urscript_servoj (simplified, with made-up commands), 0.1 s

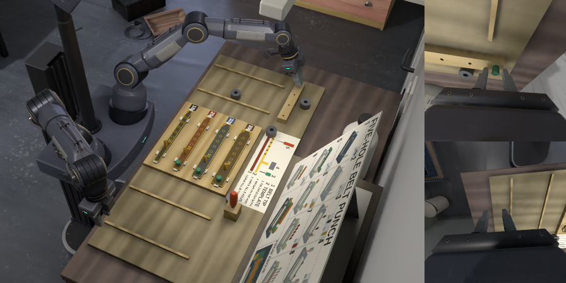R joints 4 10 -25 63 -14 98 -31, 385 -479 196, 0 0 -100, 0 100 0, 30. L joints 7 44 -22 42 4 65 -18, 678 433 67, 41 4 -91, -9 100 0, 31. Torso joints 583. Base. Camera 1013 -1100 1524, -27 58 -77, 91 42 1
right: servoj([0.0721, 0.1756, -0.4297, 1.0936, -0.2375, 1.7170, -0.5437])
right: rq_move(186)
left: servoj([0.1157, 0.7712, -0.3793, 0.7394, 0.0693, 1.1275, -0.3201])
left: rq_move(182)
set_torso([0.583])
set_base([0.000, 0.000, 0.0000])

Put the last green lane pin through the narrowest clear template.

left: servoj([0.1164, 0.7708, -0.3790, 0.7471, 0.0692, 1.1208, -0.3207])
set_base([0.000, 0.000, 0.0001])
